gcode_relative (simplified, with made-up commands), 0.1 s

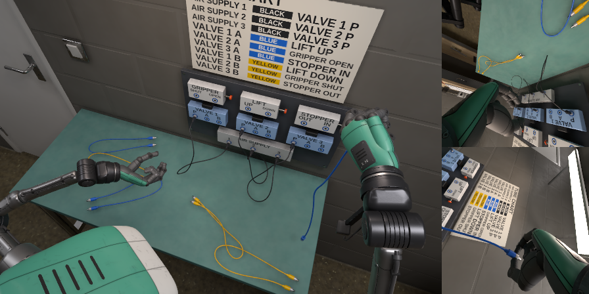R 490 -402 673, 91 -38 -17, 41 86 29, 1, tips 18 34 106, 18 57 107, 6 45 63, -11 43 56, -22 42 51. L 502 126 269, 89 -45 3, 25 53 81, 28, tips 15 -25 125, 24 -68 125, 6 -69 125, -10 -41 66, -22 -39 60. Base. Camera 39 -258 1104, 56 20 -80, 33 -94 -1

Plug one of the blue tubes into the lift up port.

T1 G91 G1 X0.0 Y0.0 Z0.0 A0.0 B0.0 C0.0 S0.4
T2 G91 G1 X0.0 Y0.0 Z0.0 A0.0 B0.0 C0.0 S28.6
